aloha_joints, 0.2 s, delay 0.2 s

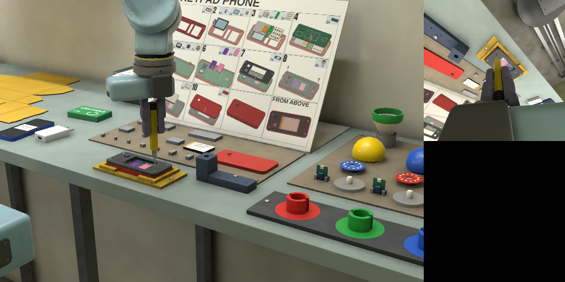R joints 0 25 -33 127 12 41 63, 404 -170 97, -2 0 -100, -84 54 2, 12. Torso joints 525. Base. Camera -332 -830 421, 76 56 -34, 59 -81 -2
[-0.008, 0.432, -0.574, 2.215, 0.213, 0.711, 1.107, 0.16, 0.525, 0.000, 0.000, 0.000]

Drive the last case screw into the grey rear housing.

[-0.163, 0.481, -0.795, 2.222, 0.367, 0.772, 1.655, 0.00, 0.525, 0.000, 0.000, 0.000]
